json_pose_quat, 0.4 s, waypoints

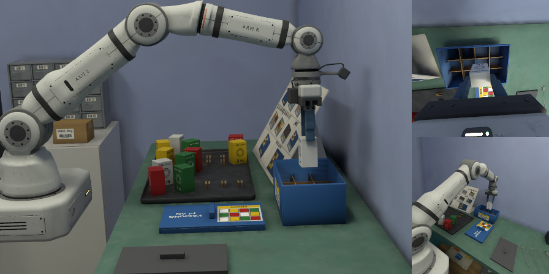R 749 -25 189, 0 -9 -100, 6 -99 9, 45. Base. Camera 572 -1500 520, -4 98 -22, 100 4 -4
{"arm": {"position": [0.749, -0.025, 0.189], "rotation": [0.044, 0.999, 0.028, -0.002], "gripper": 0.045}, "base": [0.000, 0.000, 0.000]}

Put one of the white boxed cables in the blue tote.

{"arm": {"position": [0.792, -0.089, 0.188], "rotation": [0.051, 0.999, 0.008, 0.002], "gripper": 0.035}}
